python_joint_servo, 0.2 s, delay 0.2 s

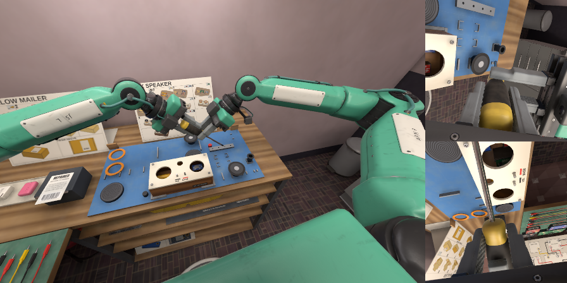R joints 93 56 -87 117 115 -54 149, 519 -112 235, 6 71 -71, -100 8 0, 27. L joints 92 27 -83 105 -73 53 71, 523 -90 256, -5 -71 -70, -5 -70 71, 29. Torso joints 581. Base. Camera 134 -27 575, 68 -23 -70, -32 -95 0
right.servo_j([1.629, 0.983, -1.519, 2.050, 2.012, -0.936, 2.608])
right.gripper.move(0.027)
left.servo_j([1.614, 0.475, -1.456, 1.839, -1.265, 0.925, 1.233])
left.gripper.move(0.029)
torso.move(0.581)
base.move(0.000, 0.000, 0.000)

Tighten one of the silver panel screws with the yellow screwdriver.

right.servo_j([1.629, 0.982, -1.519, 2.050, 2.012, -0.935, 2.609])
right.gripper.move(0.055)
left.gripper.move(0.000)
